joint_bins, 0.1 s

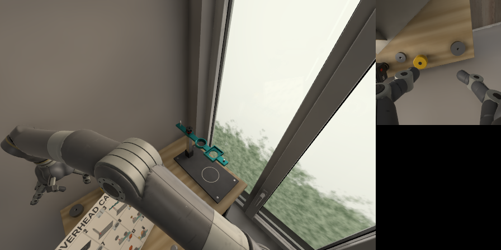R joints -64 49 11 57 -36 87 -68, 320 666 220, 5 2 -100, -45 89 0, 69, tips 0 -47 176, 30 125 157, 0 45 178, -30 125 157. Torso joints 733. Base. Camera 25 163 831, 76 5 -65, 7 -100 0

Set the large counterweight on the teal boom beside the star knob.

125 140 130 117 125 126 119 116 128 128 128 128 128 128 128 128 128 128 128 128 128 128 128 128
